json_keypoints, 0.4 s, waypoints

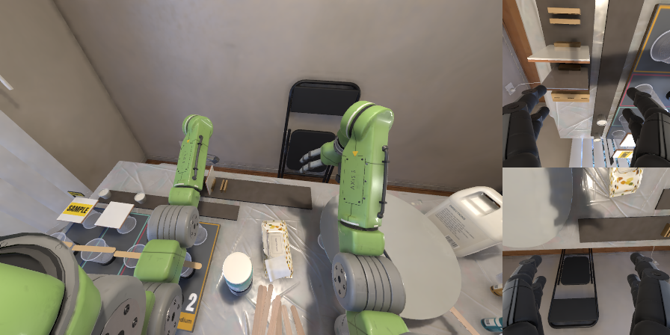R 555 -174 302, 34 2 -94, 0 100 2, 126, tips 18 -74 147, 18 74 147, -18 74 147, -18 -74 147. L 582 321 157, -1 30 -96, -100 -1 0, 119, tips 18 67 147, 18 -67 147, -18 -67 147, -18 67 147. Base. Camera 115 6 777, 65 10 -75, 14 -99 0
{"right": {"points": [514.3, -176.2, 414.8, 555.2, -246.7, 300.4, 554.8, -100.7, 303.5], "thumb": [18.4, -73.9, 146.7], "index": [18.4, 73.7, 146.7], "middle": [-18.4, 73.7, 146.7], "ring": [-18.4, -73.7, 146.7]}, "left": {"points": [582.7, 285.5, 271.8, 512.7, 320.3, 157.4, 651.2, 321.7, 156.9], "thumb": [18.3, 67.5, 146.5], "index": [18.4, -67.0, 146.8], "middle": [-18.4, -67.1, 146.7], "ring": [-18.4, 67.1, 146.7]}, "base": [0.0, 0.0, 0.000]}

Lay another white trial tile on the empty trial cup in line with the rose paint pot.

{"right": {"points": [512.9, -174.4, 415.7, 554.0, -245.3, 301.6, 553.6, -99.3, 304.2], "middle": [-18.4, 73.6, 146.7], "ring": [-18.4, -73.6, 146.7]}, "left": {"points": [581.5, 287.0, 272.0, 511.3, 321.5, 157.4, 650.5, 322.9, 157.1], "thumb": [18.3, 66.8, 146.3], "index": [18.4, -67.8, 146.6], "middle": [-18.4, -66.9, 146.8], "ring": [-18.4, 68.0, 146.8]}, "base": [13.2, -23.7, 0.000]}
